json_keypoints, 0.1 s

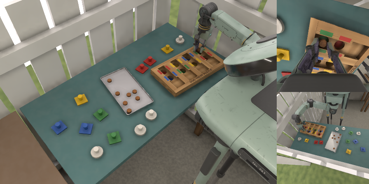R 626 -363 59, 1 -1 -100, -96 -27 0, 23. Base. Camera -24 569 996, 50 -38 -78, -61 -80 0
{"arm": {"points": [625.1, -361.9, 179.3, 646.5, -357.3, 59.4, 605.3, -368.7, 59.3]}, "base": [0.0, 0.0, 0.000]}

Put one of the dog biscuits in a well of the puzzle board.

{"arm": {"points": [624.1, -362.0, 179.4, 652.7, -355.3, 59.5, 597.0, -370.7, 59.3]}, "base": [-0.1, 0.0, 0.000]}
